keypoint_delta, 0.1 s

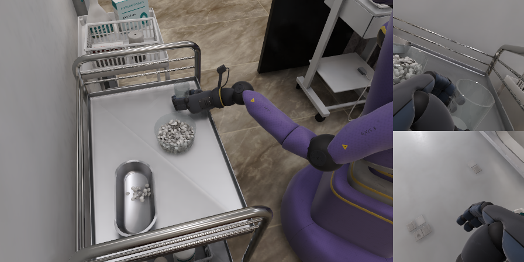R 365 347 794, -42 3 -91, -84 -41 37, 83, tips 17 -11 104, 26 92 107, 7 92 107. L -42 665 684, -59 48 64, 74 0 68, 39, tips 16 -10 106, 26 -65 107, 7 -65 107. Camera 1362, 1 78 63, 100 -1 0

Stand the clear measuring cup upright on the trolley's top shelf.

R500500500 L499500499489501491510501510t502472494i500520494m500512497
